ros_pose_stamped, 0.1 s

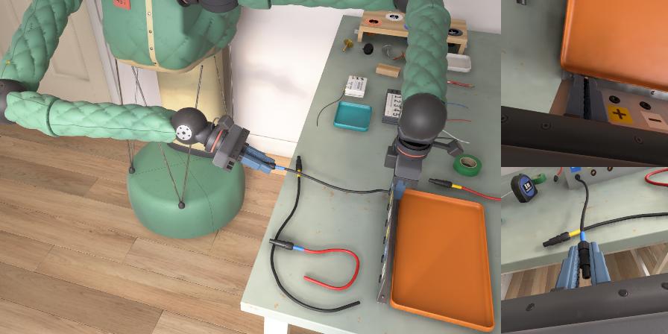R 515 554 33, -6 93 -36, 100 6 0, 14. L 501 855 36, -1 0 -100, 100 5 -1, 5. Camera 1258 791 761, -68 -26 -69, -35 94 -1
right_pose: {position: {x: 0.5154, y: 0.5539, z: 0.0325}, orientation: {x: -0.567, y: -0.600, z: -0.385, w: 0.412}}
right_gripper: {position: 0.0142}
left_pose: {position: {x: 0.5015, y: 0.8555, z: 0.0364}, orientation: {x: -0.688, y: -0.726, z: 0.003, w: 0.001}}
left_gripper: {position: 0.0046}

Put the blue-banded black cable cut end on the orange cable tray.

right_pose: {position: {x: 0.5149, y: 0.5594, z: 0.0330}, orientation: {x: -0.567, y: -0.600, z: -0.385, w: 0.412}}
right_gripper: {position: 0.0000}
left_pose: {position: {x: 0.5023, y: 0.8617, z: 0.0366}, orientation: {x: -0.694, y: -0.720, z: 0.004, w: 0.001}}
left_gripper: {position: 0.0000}
